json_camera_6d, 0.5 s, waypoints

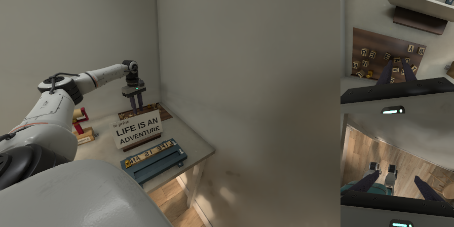R 272 233 65, 0 83 56, 70 40 -59, 128. L -199 -17 710, 0 83 55, -60 44 -66, 34. Base. Head 45 34. Camera 455, 0 -83 -56
{"right": {"position": [0.272, 0.233, 0.065], "rotation": [0.712, -0.389, 0.585, 0.702, 0.396, -0.591], "gripper": 0.128}, "left": {"position": [-0.199, -0.017, 0.710], "rotation": [0.799, 0.330, -0.503, -0.602, 0.442, -0.665], "gripper": 0.034}, "base": [0.000, 0.000, 0.000], "head": [0.791, 0.590]}

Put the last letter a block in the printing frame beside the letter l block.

{"right": {"position": [0.272, 0.233, 0.065], "rotation": [0.712, -0.389, 0.585, 0.703, 0.396, -0.591], "gripper": 0.128}, "left": {"position": [-0.199, 0.017, 0.734], "rotation": [0.798, 0.333, -0.502, -0.603, 0.444, -0.663], "gripper": 0.034}, "base": [0.000, 0.000, 0.000], "head": [0.789, 0.589]}
